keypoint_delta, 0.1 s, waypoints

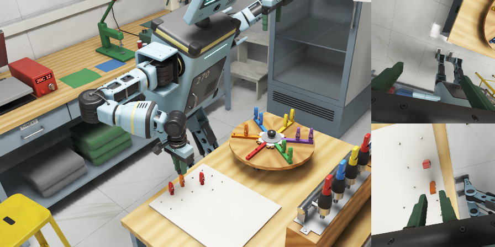R -98 938 1084, -1 100 1, -71 -1 70, 24. L 333 624 1670, 0 100 0, -62 0 -79, 110. Base. Camera 1023, -5 56 83, 100 8 0

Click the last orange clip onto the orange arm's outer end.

R500501500500500500501500501 L500500500 B500501500
